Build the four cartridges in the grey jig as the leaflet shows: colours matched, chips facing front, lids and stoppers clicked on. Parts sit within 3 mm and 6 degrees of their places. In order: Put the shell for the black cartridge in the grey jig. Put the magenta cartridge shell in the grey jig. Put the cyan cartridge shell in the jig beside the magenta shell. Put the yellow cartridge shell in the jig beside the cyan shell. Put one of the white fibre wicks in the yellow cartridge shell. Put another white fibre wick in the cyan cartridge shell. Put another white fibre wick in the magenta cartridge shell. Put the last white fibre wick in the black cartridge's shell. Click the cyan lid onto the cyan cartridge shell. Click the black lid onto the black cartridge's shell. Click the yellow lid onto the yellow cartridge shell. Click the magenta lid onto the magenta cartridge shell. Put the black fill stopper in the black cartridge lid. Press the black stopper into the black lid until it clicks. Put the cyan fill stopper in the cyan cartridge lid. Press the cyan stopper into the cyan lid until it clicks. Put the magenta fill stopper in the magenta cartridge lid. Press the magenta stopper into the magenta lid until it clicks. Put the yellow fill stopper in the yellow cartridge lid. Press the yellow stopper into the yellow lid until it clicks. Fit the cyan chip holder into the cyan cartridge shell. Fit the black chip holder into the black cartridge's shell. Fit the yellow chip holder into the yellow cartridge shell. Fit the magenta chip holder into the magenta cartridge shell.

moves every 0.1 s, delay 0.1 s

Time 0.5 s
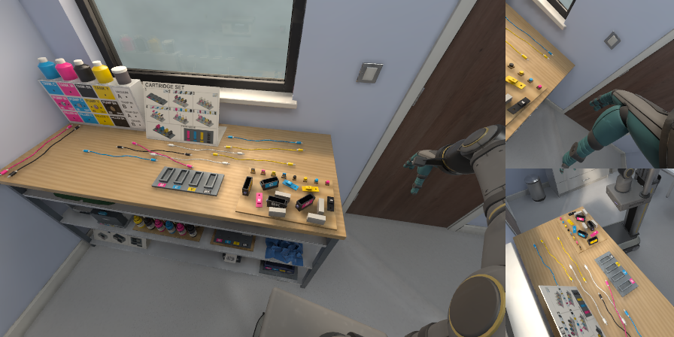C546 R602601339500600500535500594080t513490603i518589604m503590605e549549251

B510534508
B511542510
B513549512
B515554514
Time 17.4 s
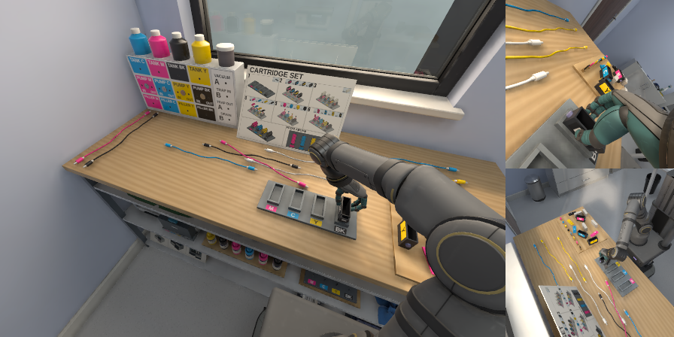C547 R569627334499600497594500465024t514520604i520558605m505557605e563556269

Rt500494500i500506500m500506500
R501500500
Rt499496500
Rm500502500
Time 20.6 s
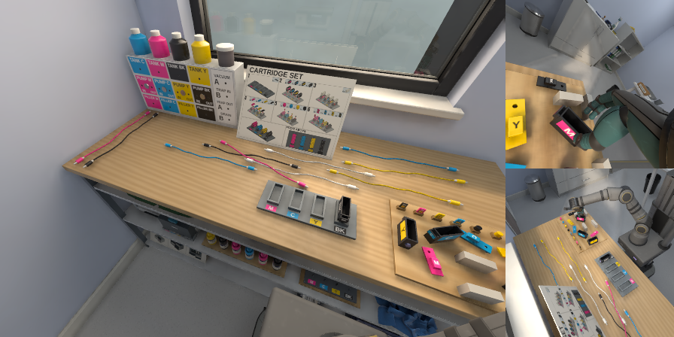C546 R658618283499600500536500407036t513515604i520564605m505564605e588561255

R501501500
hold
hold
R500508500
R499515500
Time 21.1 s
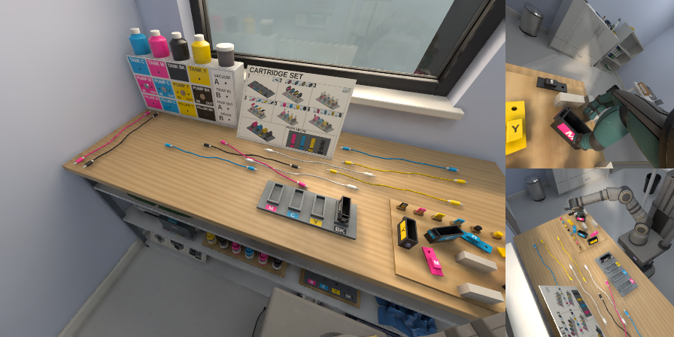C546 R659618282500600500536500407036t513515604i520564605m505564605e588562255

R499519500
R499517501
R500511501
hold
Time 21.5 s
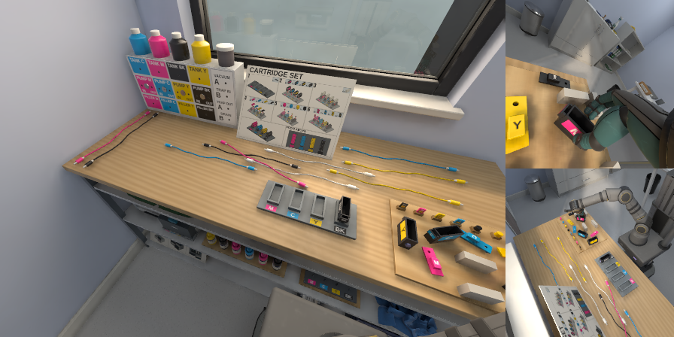C546 R659623282500600500536500407036t513515604i520564605m505564605e589562255

hold
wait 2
Rt500503500i500498500m500497500
Rt500505500i500496500m500495500
hold
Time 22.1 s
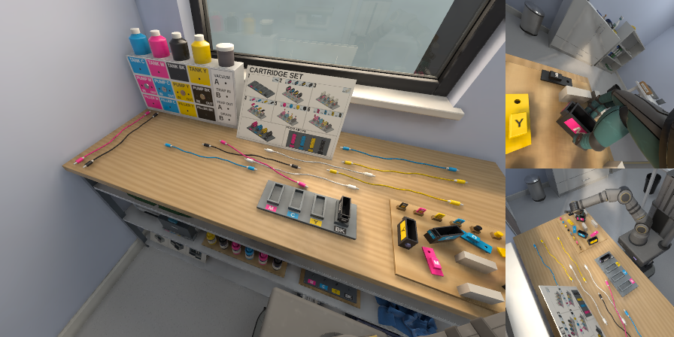C546 R659625282500600500536500407036t513515604i520564605m505564605e589562255

Rt500504500i500496500m500495500
Rt500504500i500496500m500495500
Rm500495500
Rt500501500i500496500m500498500
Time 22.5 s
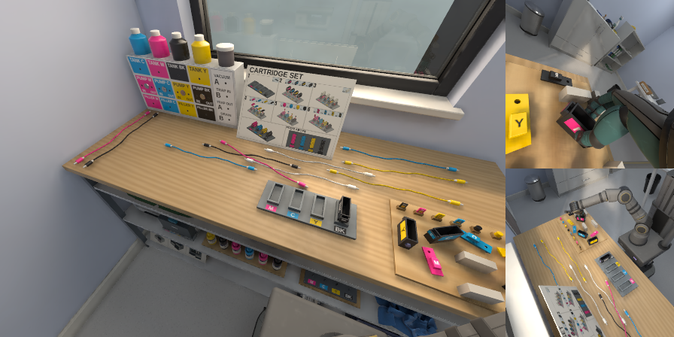C546 R659625282500600500536500407025t513520604i520559605m505558605e589562255

Rt500498500i500496500m500501500
Ri500499500
Rt500508499i500499500m500496499
Rt501517496i499496499m500491497
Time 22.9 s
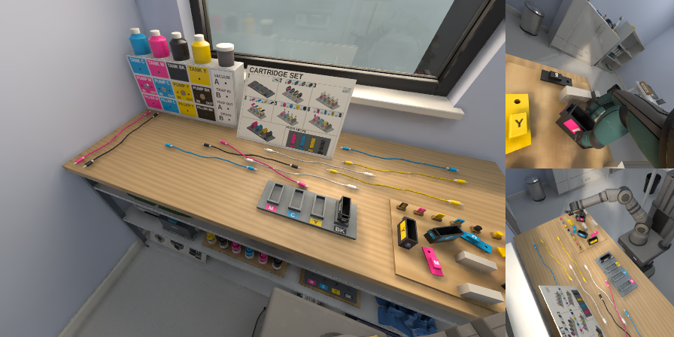C546 R659625282500600500536500407025t513519604i520556605m505557605e589562255

Rt502522494i499492498m500489496
R500499500i499491497
R500490500i499490497m499488496
R498479501
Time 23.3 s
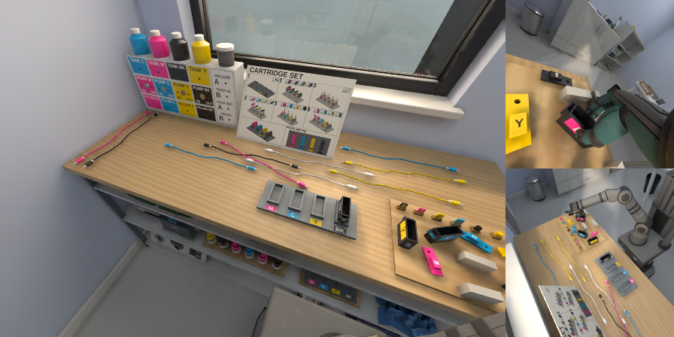C546 R659625282500600500536500407021t513522604i520556605m506556605e589562255

R490465505500497500500m499489496
R479457511500492500500
R465461518500481500500
R453472523500471500500
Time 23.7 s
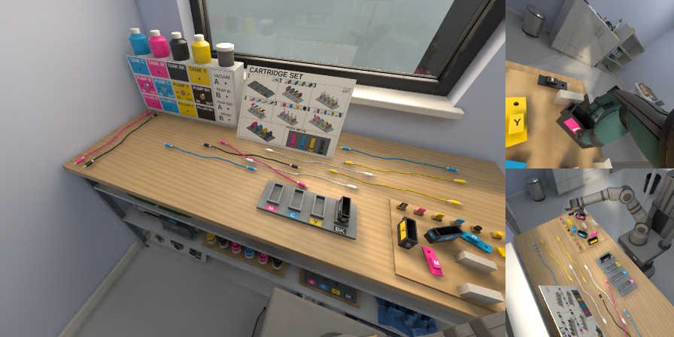C546 R656616284500600500538500408020t513522604i520555605m505555605e585560255

R448483525499463500500
R448491525499460500500
R450495524499458500500
R451498523500458501500
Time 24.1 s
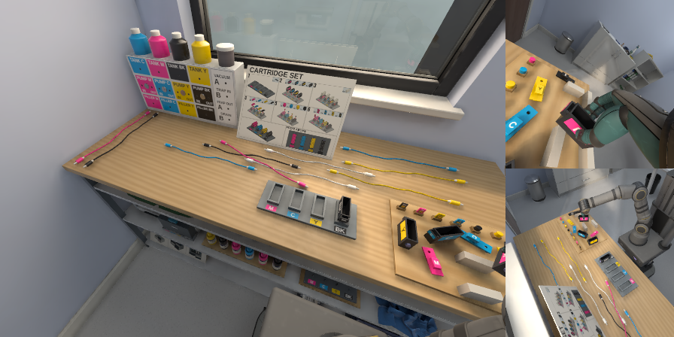C547 R641611290500600500568500426020t513522604i520555605m505555605e567553252

R452499523500457501500
R453499523500457500500e432497494
R453499523500457500500
R453499523500458500500
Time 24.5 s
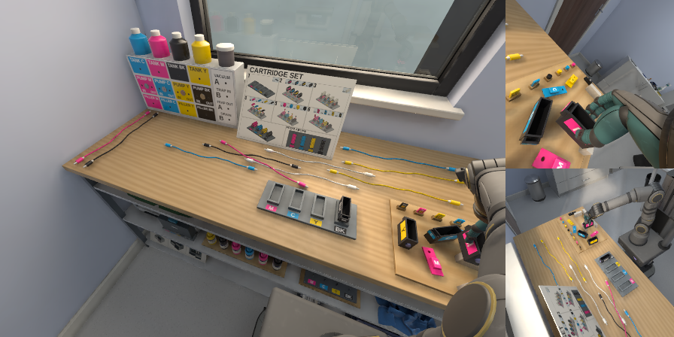C547 R625611298500600500594500465020t513522604i520555605m505555605e546549249

R453500523500458500500
R453499523500458500500
R453499523500457501500
R453499523500457501500
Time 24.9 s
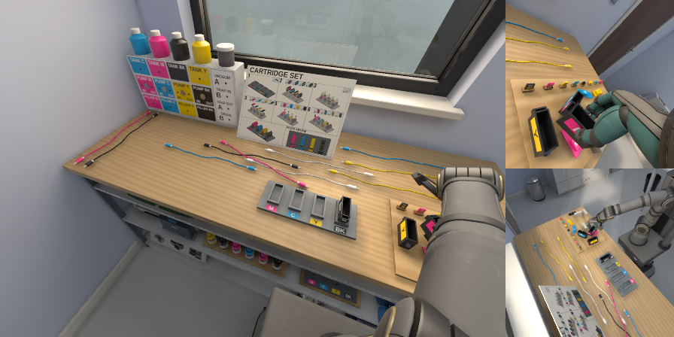C547 R610611305501600500599499511020t513522604i520555605m505555605e530551245

R453500523500457501500
R453500524501457501500
R453500524500457501500
R453500524500457501500
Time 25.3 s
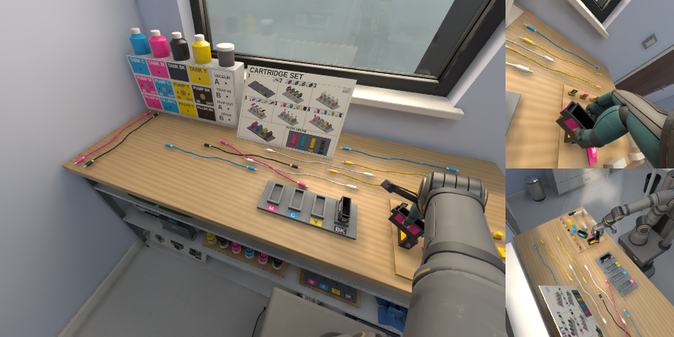C547 R595611313501600500583500555020t513522604i520555605m505555605e526553236

R453500524500457501500
R453500524500456501500
R453500524500456501500
R453500524500456501500
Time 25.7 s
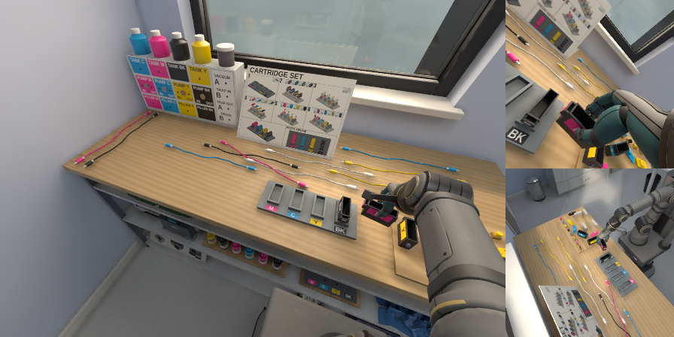C547 R580611320501600500549500587020t513522604i520555605m505555605e531552229

R453500524500457501500
R453500524500457501500
R452500524500457500500
R452501524500457500500
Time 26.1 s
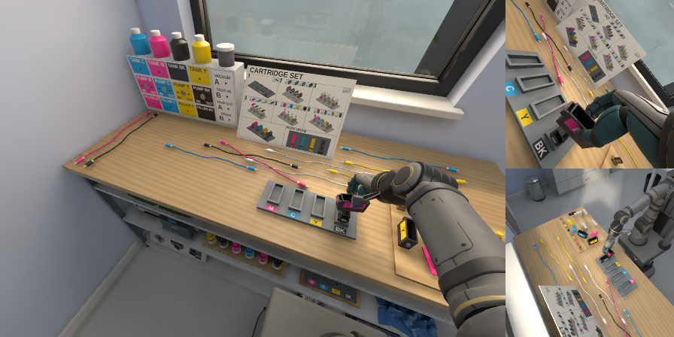C547 R565611328500600500504500600020t513522604i520555605m505555605e539551230

R452501524500456501500
R452501524499456501500
R453502524499456501500
R452503524500457501500
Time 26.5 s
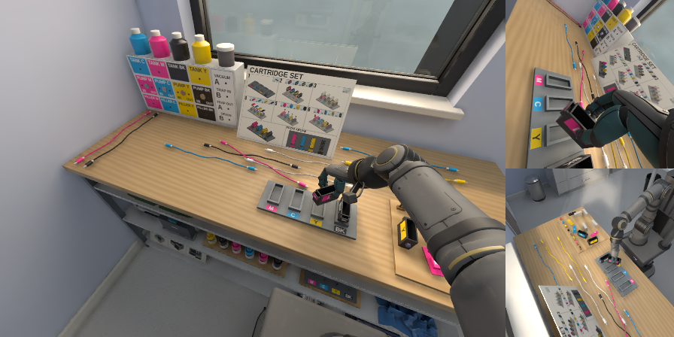C547 R550611336501600500458500591020t513522604i520555605m505555605e545549238

R451505524500457501500
R450507525500458501500
R447514526500462501500
R448520526500469501500
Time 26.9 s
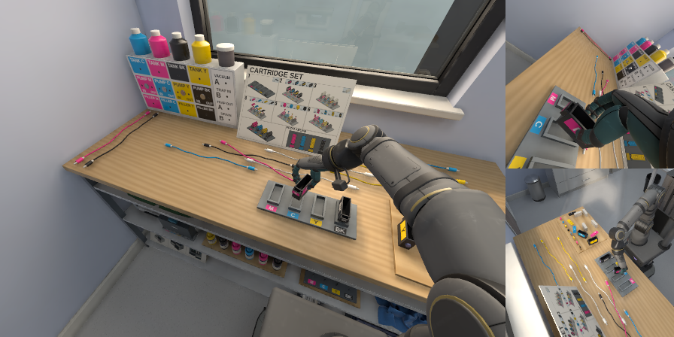C547 R534612343501600500421501562020t513522604i520555605m505555605e547550254

R459525520500480501500
R474525512t501520494
R488519505501496500500
hold
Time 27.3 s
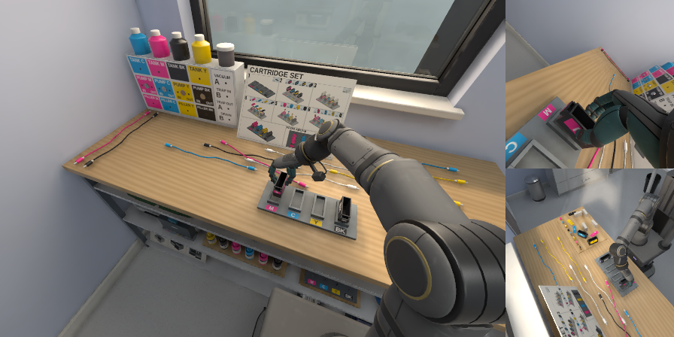C547 R520619350500600499408500538020t513522604i520555605m505555605e547553267

hold
hold
hold
hold
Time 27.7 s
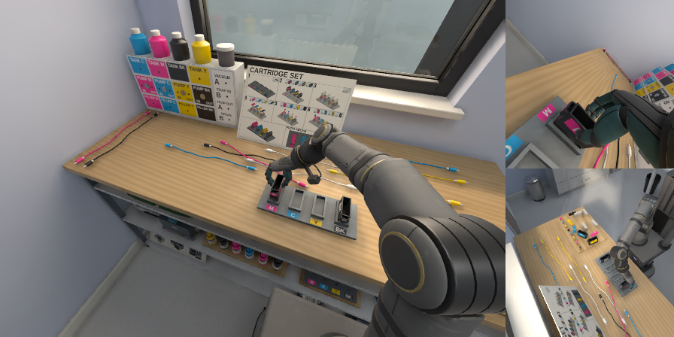C547 R519622351500600500407500537020t513522604i520555605m505555605e546554268

Rt502520494
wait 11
R501500500500499500500
R501502500501498500500
R501504500
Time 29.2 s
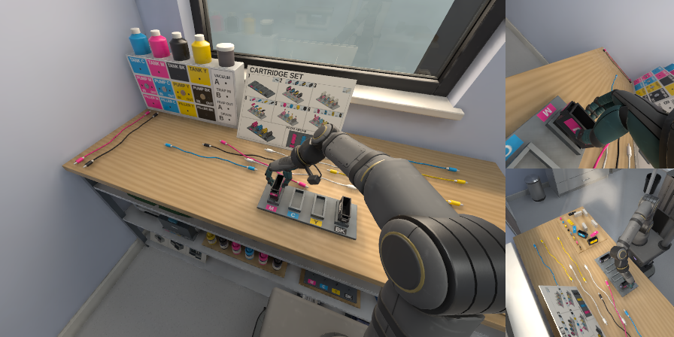C547 R519622351501600500407500537020t513522604i520555605m505555605e546554268

R501506500501498501500
R500507500
R500507500
R501507500
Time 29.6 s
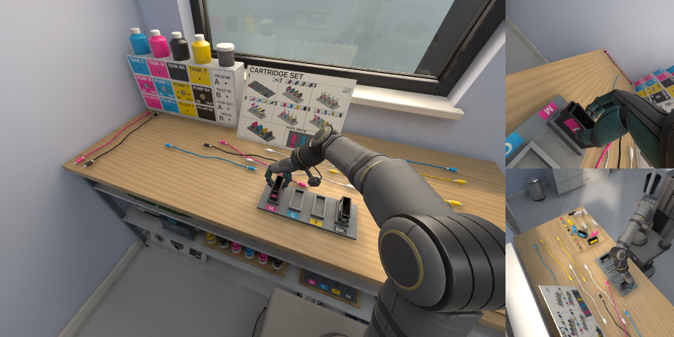C547 R519624351500600501406499535020t513522604i520555605m505555605e547554269

R501507500
R501507500
R501506500
hold
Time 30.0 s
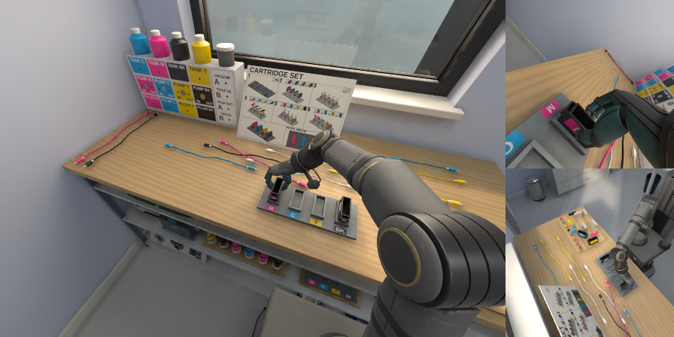C547 R519626351500600501406499535020t513522604i520555605m505555605e547554270

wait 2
Rt502515496i499493498m500492497
Rt501505499i500498499m500497499
Rt500499500i500501500m500501500
R501499500t500499500i500501500
Rt500498500i500502500m500502500
Rt500498500i500502500m500502500
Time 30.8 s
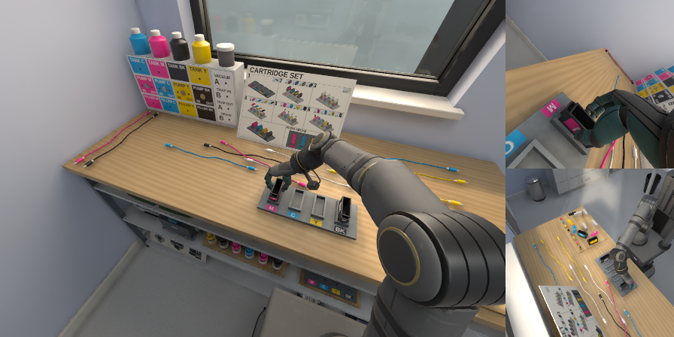C547 R519627351500600501406499535024t513520605i520557605m506556606e547554270

Rt500495500i500506500m500507500
Rt499495500i500506501m500507500
hold
Ri500502500
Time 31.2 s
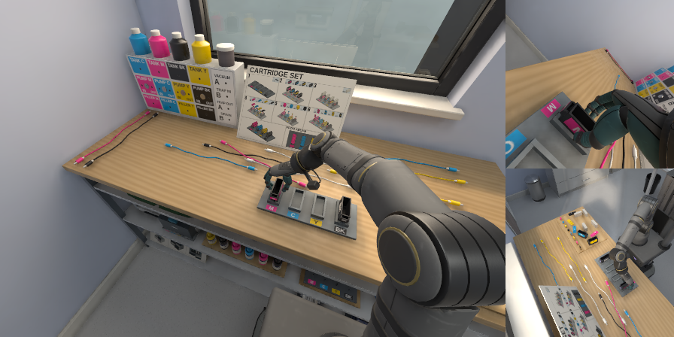C547 R519627351500600501406499535033t513516605i520562605m506562606e547554270

hold
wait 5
R500498500
R500490500
R504481499
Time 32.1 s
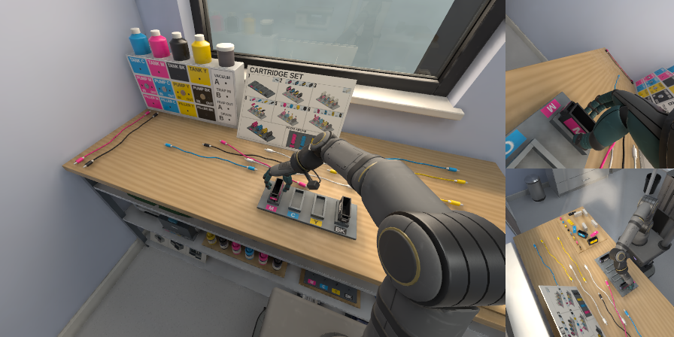C547 R519626351500600501406499535037t513514605i520564605m506564606e547554270

R519475493500503500500
R539474487500507500500
R558479481500513500500
R570485477500519500500
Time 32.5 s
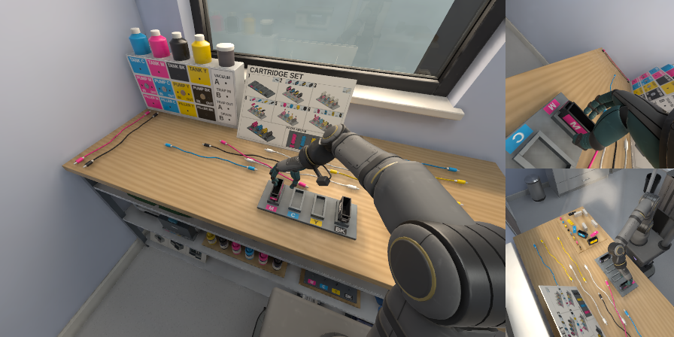C547 R526619348500600502408499539037t513514605i520564605m506564606e547553266

R577491474499522500500
R579495473499524500500
R580498472499525500500
R581499472499525500500
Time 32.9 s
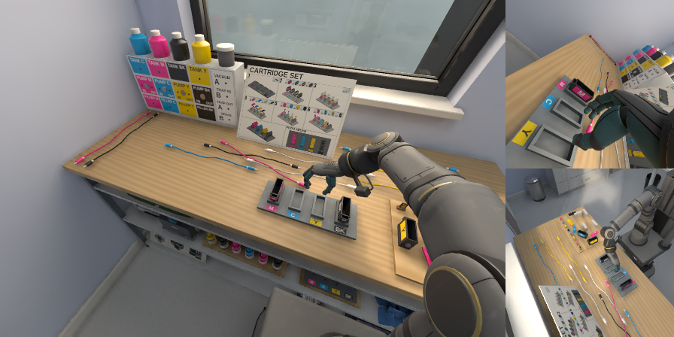C547 R549616340500600501420499559037t513514605i520564605m506564606e549550256

R581499472499526500500
R581500472499526500500
R581500472499526500500
R581500472499525499500
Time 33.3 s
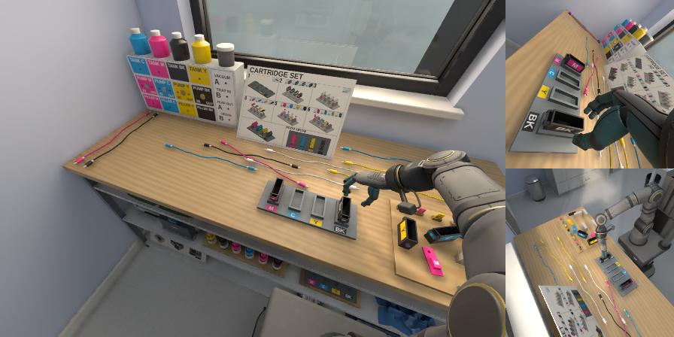C547 R575616331500600501440499580037t513514605i520564605m506564606e550549250

R581500473499525499500
R581500473499525499500
R581501473500525500500
R580502473500525500500
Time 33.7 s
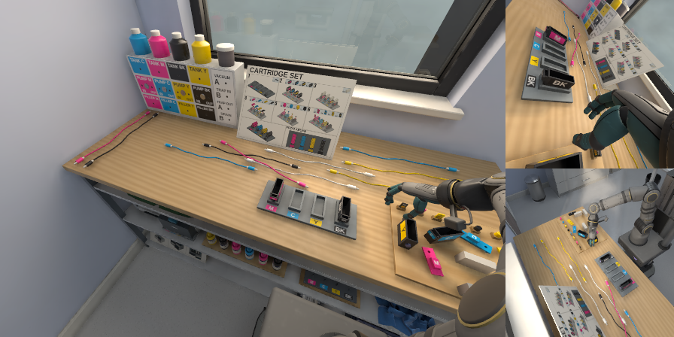C547 R600616323500600500464500593037t513514605i520564605m506564606e553550251

R576505474500522500500
R570507476500517499500
R553511482500511499500
R535514488
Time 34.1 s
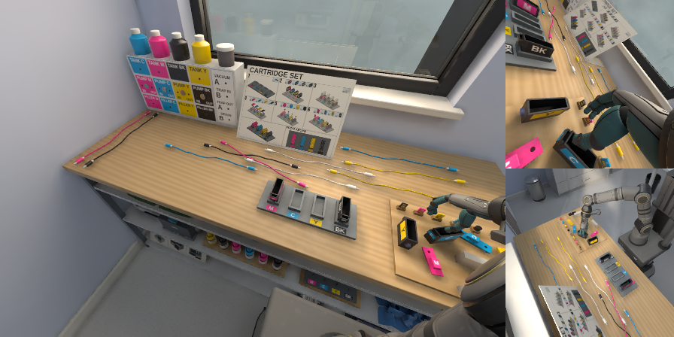C547 R624618314499600500486500599037t513514605i520564605m506564606e561552257

R518512494
R508507497
hold
hold
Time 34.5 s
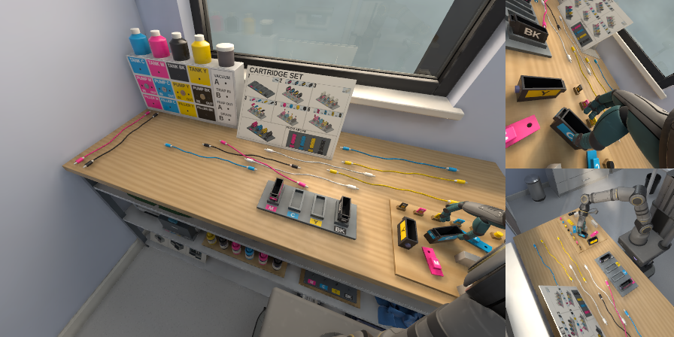C547 R630621312500600500489500599037t513514605i520564605m506564606e565554260

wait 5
R500500501
hold
hold
R500508501
R500516500
R500519500
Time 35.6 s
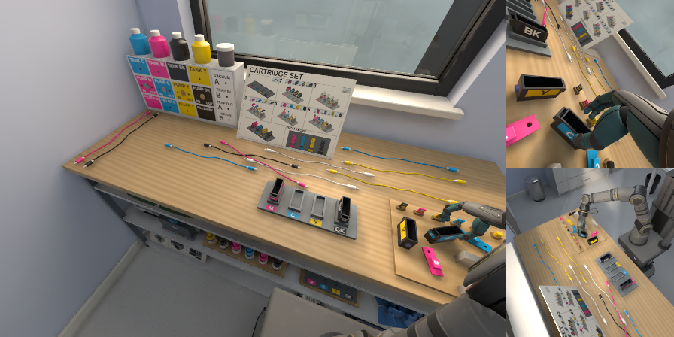C547 R630621312500600500489500599037t513514605i520564605m506564606e566554260

R500517500
R500511500
hold
hold
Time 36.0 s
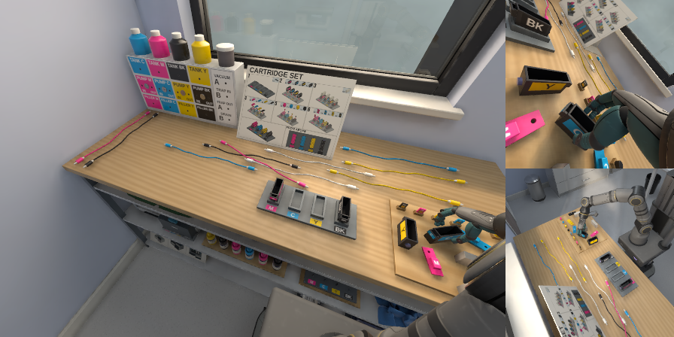C547 R630627312500600500489500599037t513514605i520564605m506564606e567555261

hold
hold
Rt500506500i500495500m500494500
hold
Rt500506500m500494500
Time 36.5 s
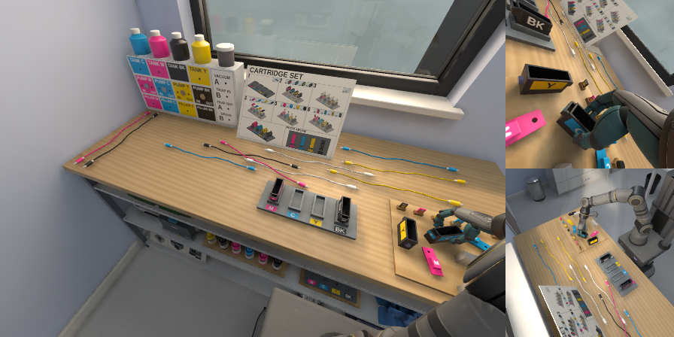C547 R630627312500600500489500599032t513517605i520562605m506562606e567555261

Rt500505500i500495500m500494500
Rt500505500i500495500m500494500
Rt500502500i500495500m500496500
Rt500504499i499499500m500497499
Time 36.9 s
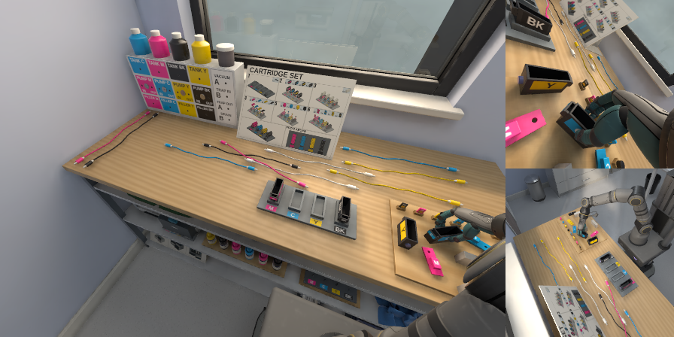C547 R630627312500600500489500599023t513521605i520557605m506556606e567555261

Rt501512497i499496499m499494497
Rt502520494i499493498m499491496
Rt502522493i499491497m499490496
R500495501t502522493i499490497m500489496
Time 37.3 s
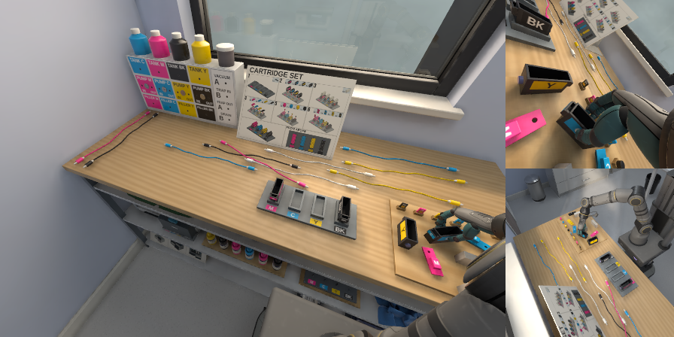C547 R630627312500600500489500599021t513522605i520556605m505555606e567555261

R500487501
R498473501
R493460502
R479457507500495500500
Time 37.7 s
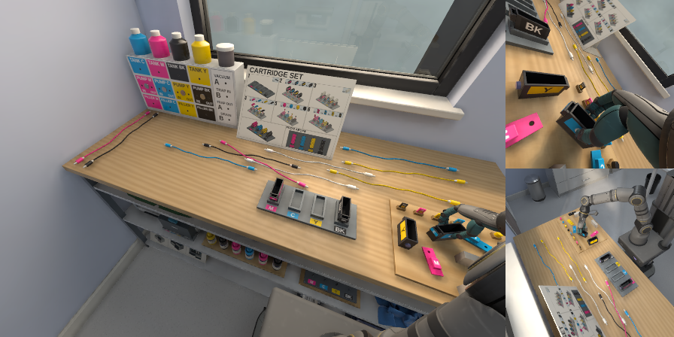C547 R630623312500600500489500599020t513522605i520556605m506555606e566554260

R458465514499489500500
R440477520499482501500
R429487524500477501500
R425493525500474501500
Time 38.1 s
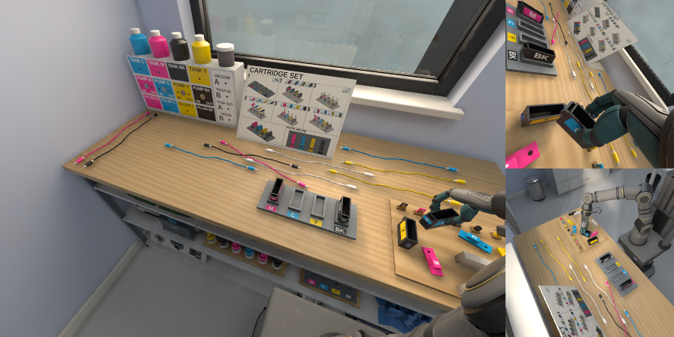C547 R617612317500600500477500597020t513522605i520556605m506555606e559551256

R423496526500472500500
R422498526500471500500
R422499525500471500500
R423500525500472501500
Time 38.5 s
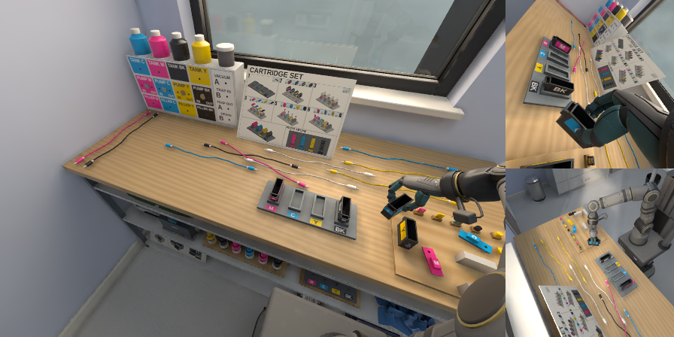C547 R592611325501600500449500586020t513522605i520556605m506555606e553550251

R423500525500472501500
R423500525500472501500
R422501525500472501500
R422502525500472501500
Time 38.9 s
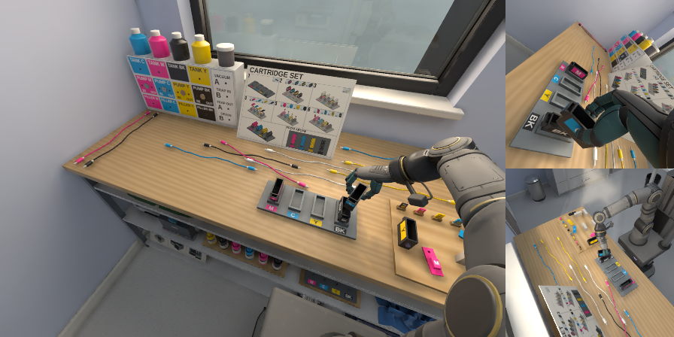C547 R568611333500600500425500566020t513522605i520556605m506555606e551550252

R423503525500473501500
R429509523500477500500
R439518520500483500500
R456524515
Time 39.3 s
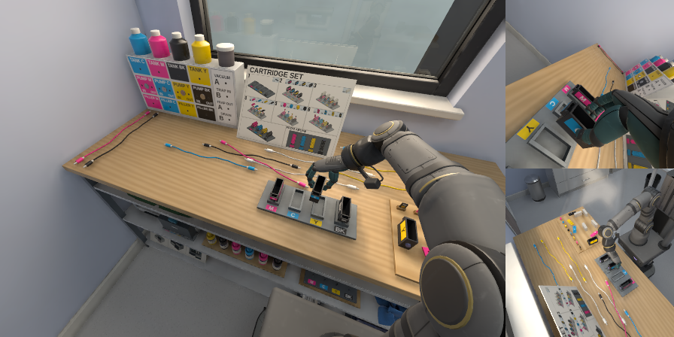C547 R544613341501600499410501543020t513522605i520556605m506555606e550551258

R474527508501495501500
R488522504
R497514501
hold
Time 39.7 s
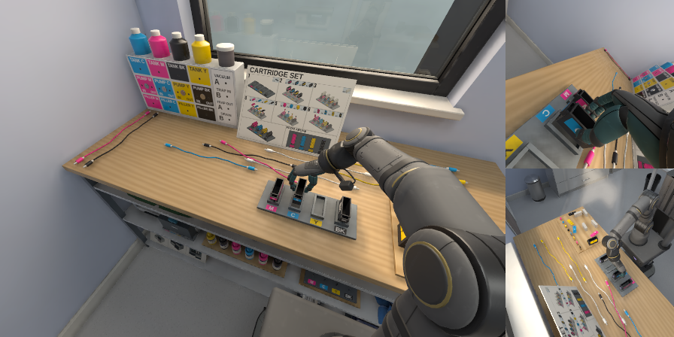C547 R535620344500600500407500537020t513522605i520556605m506555606e550552263

R501502500
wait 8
Rt502521493
hold
hold
hold
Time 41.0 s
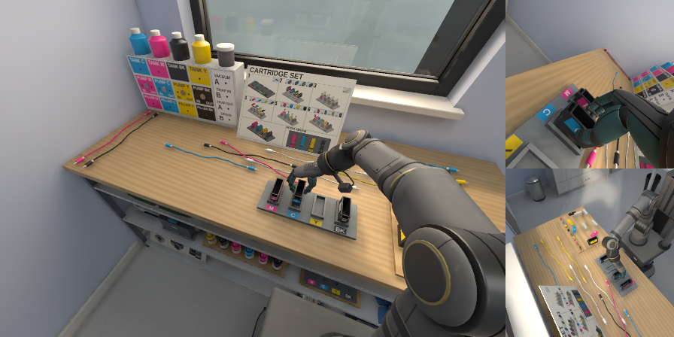C547 R535622344500600500407500537020t513522605i520556605m506555606e550552264

Rt501521493
hold
hold
hold
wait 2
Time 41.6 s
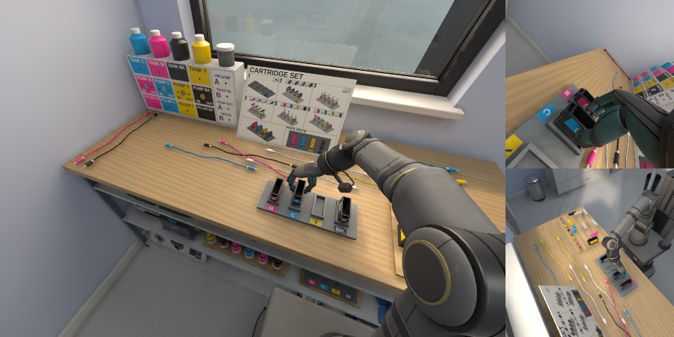C547 R535622344500600500407500537020t513523604i520556605m506556606e550552264

hold
R501500499
R501502499500500501500
R501504498
R501506499
R501507499
R501507500
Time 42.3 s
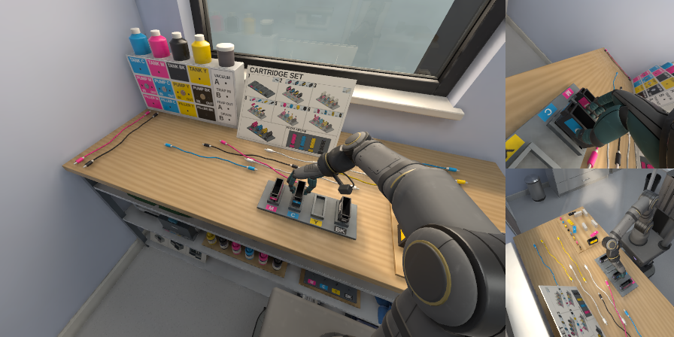C547 R535623344499600500407499537020t513523604i520556605m506556606e550552264

R501507500
R501508500
R501509499
R501499500500500500500
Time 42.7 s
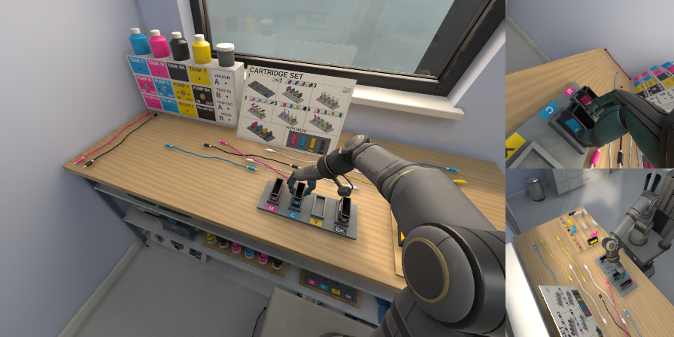C547 R535625344499600501407499537020t512523604i520556605m506556606e550552264

R500497499
hold
hold
hold
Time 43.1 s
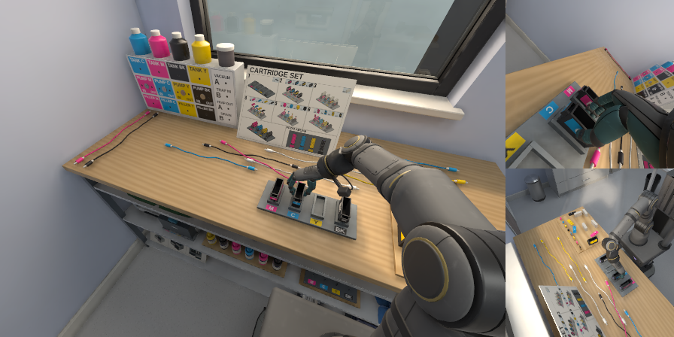C547 R535625344499600501407499537020t512523604i520556605m506556606e550552264

hold
R501494499
R501489499
R501489499
hold
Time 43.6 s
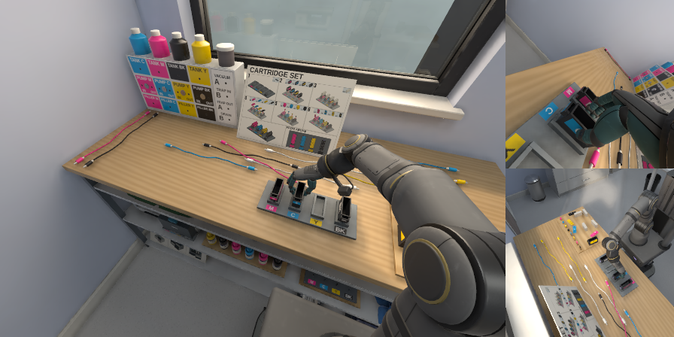C547 R535623344499600501407499537020t512523604i520556605m506556606e550552264

hold
hold
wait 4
R500501500501501500500
R499503500503501499500
